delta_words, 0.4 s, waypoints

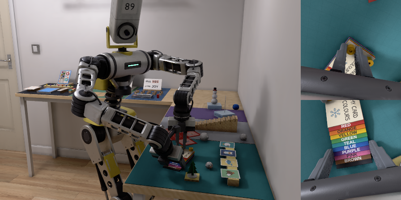R 90 496 995, 32 75 59, 88 0 -48, 70. L 129 473 1114, 0 100 1, 100 0 -9, 17. Base. Camera 512, 0 24 97, 100 0 0

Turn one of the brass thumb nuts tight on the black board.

R right 0 tipaway 0 close 8 L right 0 cw 56 close 9 B500500500
